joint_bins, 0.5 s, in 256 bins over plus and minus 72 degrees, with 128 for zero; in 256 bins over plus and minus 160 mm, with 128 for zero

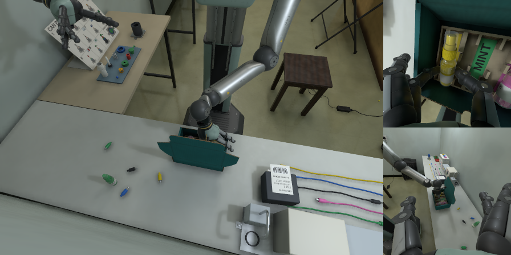R joints -30 76 47 108 -58 51 130, 465 -352 504, 33 89 -30, 94 -27 22, 126, tips 0 -76 145, 23 103 129, 0 74 147, -23 103 129. L joints 27 -1 -50 67 26 -94 116, 557 59 40, 13 32 -94, 13 -95 -30, 23, tips 0 22 144, 23 -78 145, 0 -19 146, -23 -86 142. Torso joints 887. Base. Camera 939 74 837, -49 -15 -86, -22 97 -4

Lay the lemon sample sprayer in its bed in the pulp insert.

128 128 128 128 128 128 128 255 128 128 128 128 128 128 128 128 128 128 128 128 128 129 126 127 123 130 122 16 128 128 128 128 128 128 128 128 128 128 128 128 128 128 128 128
